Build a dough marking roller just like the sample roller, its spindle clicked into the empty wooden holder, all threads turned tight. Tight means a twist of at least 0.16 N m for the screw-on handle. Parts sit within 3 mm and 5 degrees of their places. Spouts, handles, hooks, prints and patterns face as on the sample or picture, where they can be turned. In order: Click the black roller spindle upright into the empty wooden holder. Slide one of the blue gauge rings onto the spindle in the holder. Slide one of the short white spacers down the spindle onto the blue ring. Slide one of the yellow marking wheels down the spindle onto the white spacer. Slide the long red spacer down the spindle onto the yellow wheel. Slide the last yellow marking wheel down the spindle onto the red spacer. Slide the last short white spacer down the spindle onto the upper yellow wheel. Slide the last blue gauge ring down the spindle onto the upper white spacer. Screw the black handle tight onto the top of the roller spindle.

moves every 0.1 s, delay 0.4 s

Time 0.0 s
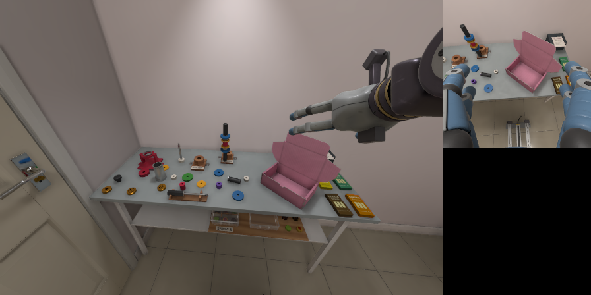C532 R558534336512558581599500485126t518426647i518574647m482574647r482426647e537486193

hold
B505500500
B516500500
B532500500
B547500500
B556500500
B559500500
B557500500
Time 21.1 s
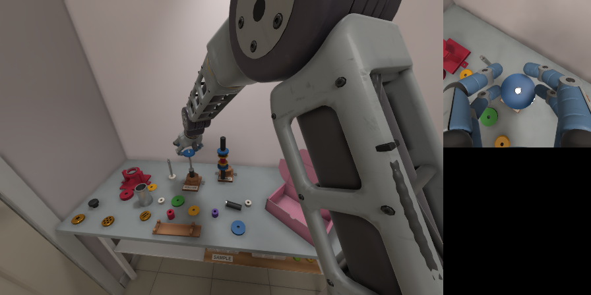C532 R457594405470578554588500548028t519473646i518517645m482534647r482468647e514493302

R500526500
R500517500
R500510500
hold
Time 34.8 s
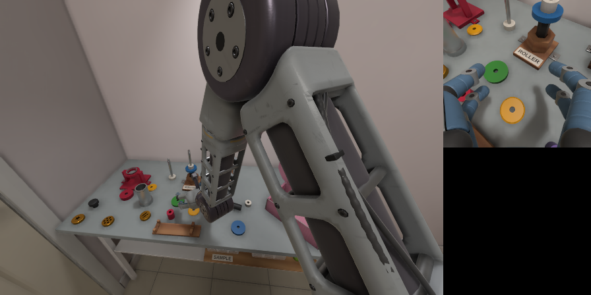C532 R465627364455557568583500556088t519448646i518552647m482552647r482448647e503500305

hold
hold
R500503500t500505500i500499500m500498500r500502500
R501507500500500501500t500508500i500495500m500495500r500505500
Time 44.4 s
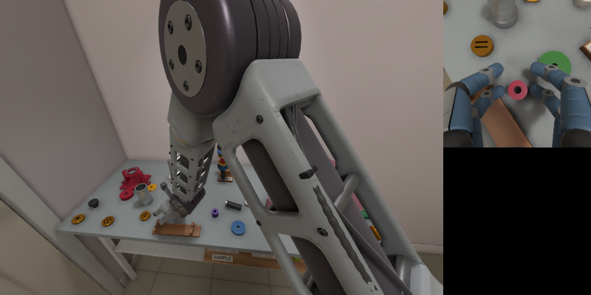C532 R441635354451578539563500578030t519477647i518523647m482523647r482477646e497500300

Rt500501500i500497499m500494499r500505499
Rt500505498i500491497m500489497r500511497
Rt500507497i500489496m500488496r500512496
R500499500t500507498i500491497m500487496r500513496
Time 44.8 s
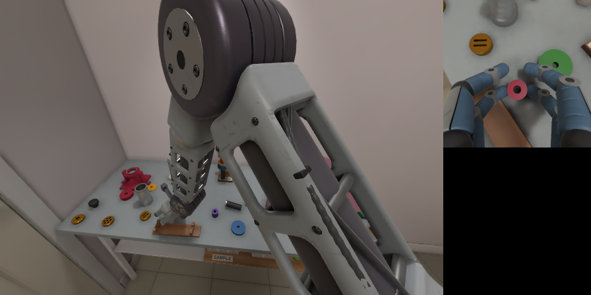C532 R441636354451578539563500578021t519481646i518518646m482520646r482479646e497500300

R500495500r500513496
R500490502t500494503i500510504m500500501r500501501
R502480507501501499500t500493503
R504472513502503499500r500502501
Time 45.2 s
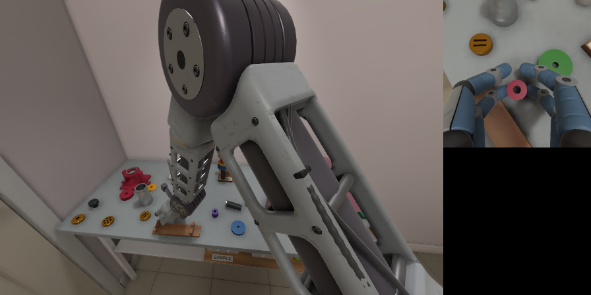C532 R442635354451578539563500578005t519487644i518508642m482519646r482480646e497500300

R506462522503506499500m500498500
R508457529504508498500
R510453535503509499500m500496499r500503499
R511454537502510500500
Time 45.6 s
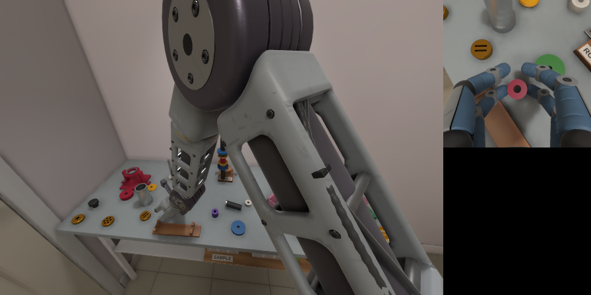C532 R442628357452578541564498577018t519482646i518517646m482521647r482480647e501496297

R512454539502510501500r500504499
R512453539501509501500m500496499r500504499
R512453540500509501500m500495498
R512455540500509502500r500504498
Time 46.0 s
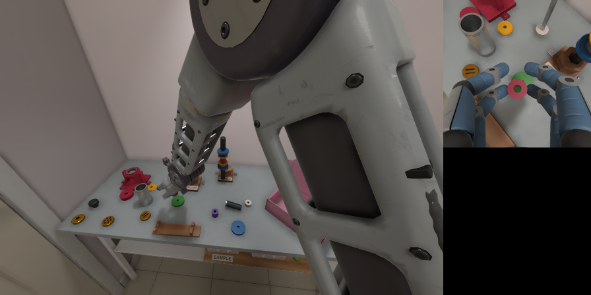C532 R447609370459576550573495568020t519482647i518518646m482520647r482480647e509489291

R513461540500508502500r500505498
R513470539498508501500m500495499
R511482536497507501500
R509491531497506501500m500494499
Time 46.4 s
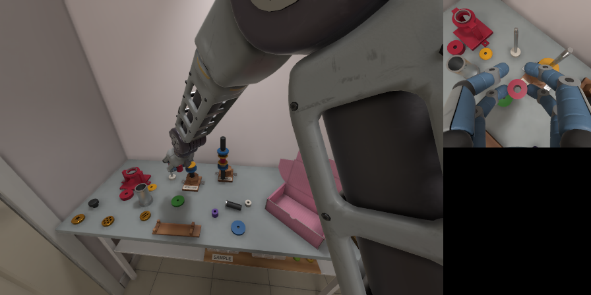C532 R451590386464575555581496558020t519482647i518518646m482520647r482480647e515486289

R507498522498504500500m500494498r500506498
R504501514498502500500
R502501506499501500500m500494498
Rm500493498
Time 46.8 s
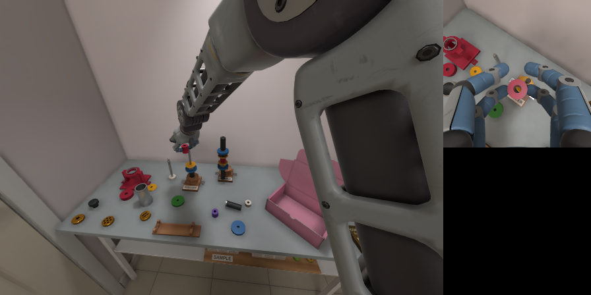C532 R456581401468577556587500550020t519482647i518518646m482520647r482480647e517488294

Rr500506498
R500500500
Rr500507498
R500501500
